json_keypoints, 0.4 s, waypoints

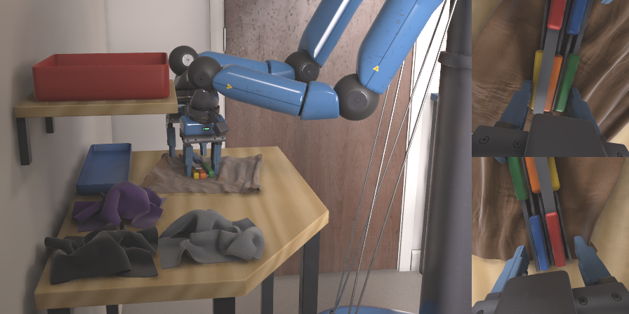R 568 -74 24, -1 17 -98, 99 15 2, 68. L 545 60 19, 4 -17 -98, -99 -17 -1, 53. Base. Camera 638 1354 402, -13 -96 -27, -99 13 0
{"right": {"points": [569.2, -94.4, 142.6, 524.6, -80.3, 23.7, 611.2, -67.0, 25.2]}, "left": {"points": [540.0, 80.5, 137.3, 509.1, 54.1, 18.7, 580.6, 66.4, 19.5]}, "base": [0.0, 0.0, 0.000]}

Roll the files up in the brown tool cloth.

{"right": {"points": [569.4, -95.0, 137.9, 524.9, -80.4, 19.0, 611.5, -67.0, 20.6]}, "left": {"points": [540.2, 80.6, 136.5, 509.3, 54.2, 17.9, 580.8, 66.4, 18.8]}, "base": [0.0, 0.1, 0.000]}
